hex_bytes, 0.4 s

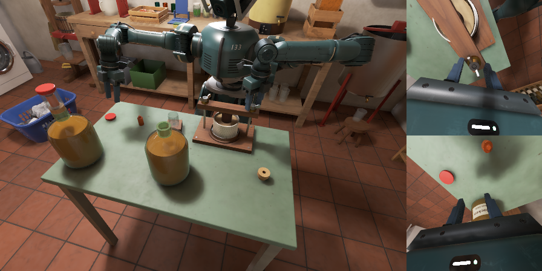R -375 475 723, -14 97 -20, 82 0 -57, 46. L 204 449 647, 0 100 0, 85 0 53, 46. Base. Camera 1400, 1 69 72, 100 -2 0

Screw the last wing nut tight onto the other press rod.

80080080080080080094D7F3807718800800800950800800800
